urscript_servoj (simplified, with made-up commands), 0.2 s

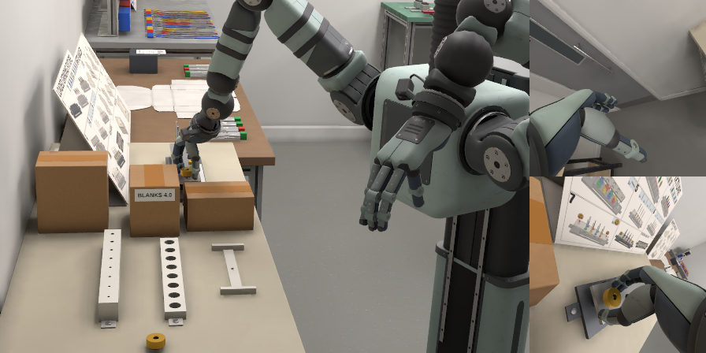R joints 141 16 -45 127 6 14 41, 297 -539 64, -1 1 -100, 14 -99 -1, 42, tips 12 12 105, 20 66 106, 5 67 105, -8 34 56. L joints 166 55 44 99 80 -13 -43, 470 382 330, 0 0 -100, -97 -23 1, 81, tips 13 10 103, 18 -89 104, 3 -89 105, -11 -90 102. Torso joints 728. Base. Camera 1135 1159 718, -49 -80 -33, -86 51 4
right: servoj([2.4636, 0.2757, -0.7884, 2.2197, 0.1096, 0.2386, 0.7215])
right: rq_move(121)
right: set_thumb([0.012, 0.012, 0.105])
right: set_index([0.020, 0.066, 0.106])
right: set_middle([0.005, 0.067, 0.105])
right: set_ring([-0.008, 0.034, 0.056])
left: servoj([2.8933, 0.9571, 0.7681, 1.7226, 1.3926, -0.2325, -0.7534])
left: rq_move(0)
left: set_thumb([0.013, 0.010, 0.103])
left: set_index([0.018, -0.089, 0.104])
left: set_middle([0.003, -0.089, 0.105])
left: set_ring([-0.011, -0.090, 0.102])
set_torso([0.728])
set_base([0.000, 0.000, 0.0000])

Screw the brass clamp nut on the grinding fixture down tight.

right: servoj([2.4832, 0.3503, -1.0106, 2.2351, -0.3316, 0.3842, 0.0987])
right: rq_move(120)
right: set_middle([0.005, 0.068, 0.105])
right: set_ring([-0.008, 0.034, 0.055])
left: servoj([2.8911, 0.9549, 0.7682, 1.7196, 1.3913, -0.2331, -0.7542])
set_base([0.000, 0.000, 0.0003])
